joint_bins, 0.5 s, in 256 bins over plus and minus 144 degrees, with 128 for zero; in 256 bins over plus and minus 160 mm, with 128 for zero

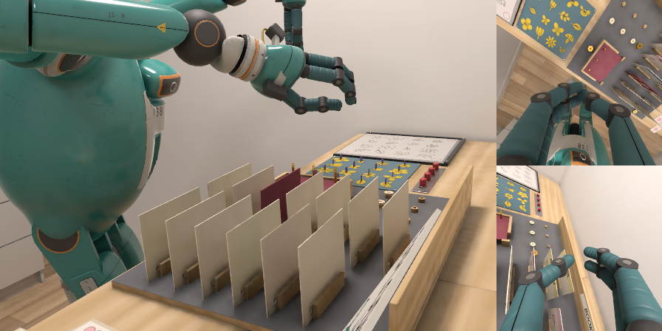R joints -33 94 35 118 84 -16 58, 478 -417 274, 86 29 -41, 50 -62 61, 14, tips 0 -16 145, 12 15 146, -12 15 146. L joints 113 31 -66 74 -77 103 -21, 468 -18 337, 1 0 -100, -2 -100 0, 0, tips 0 5 145, 12 -3 146, -12 -3 146. Torso joints 480. Base. Camera 312 -1148 375, 3 96 -26, 100 -4 -5

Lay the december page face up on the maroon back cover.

124 120 134 133 149 110 118 27 128 128 128 128 128 128 128 128 128 128 128 128 128 128 128 128 0 128 128 128 128 128 128 128 128 128 128 128 128 128
